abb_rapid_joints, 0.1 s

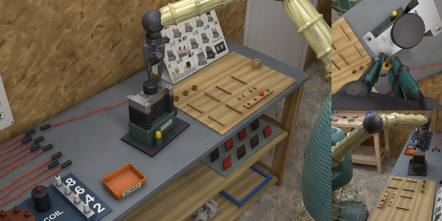R joints 132 15 47 80 -44 -75 105, 832 -37 241, 0 -1 -100, 89 46 0, 22. Torso joints 503. Camera 92 1217 1197, 38 -69 -62, -88 -48 -1
MoveAbsJ [132.0,15.1,46.7,79.9,-43.5,-74.9,104.7], vmax, fine, tool0;
g_MoveTo 21.6;
Set_torso [502.8];

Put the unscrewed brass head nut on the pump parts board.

MoveAbsJ [129.3,17.4,52.0,79.9,-48.5,-77.5,80.0], vmax, fine, tool0;
g_MoveTo 0.0;
Set_torso [501.7];
